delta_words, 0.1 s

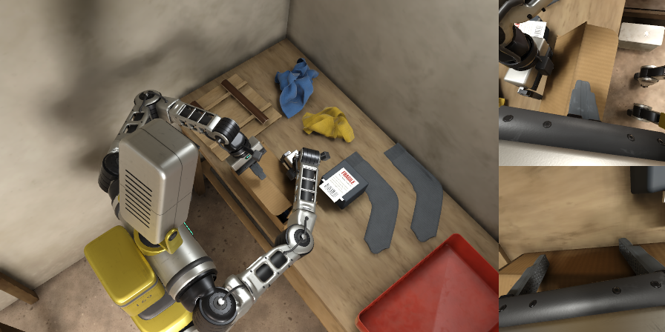R 172 1445 728, -12 97 22, 60 25 -76, 110. L 55 1291 650, 50 83 -25, -75 28 -60, 0. Base. Camera 1493, 1 88 47, 100 -1 0

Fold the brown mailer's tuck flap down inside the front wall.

R right 0 tipaway 0 L down 2 tipaway 0 open 40 B500500500
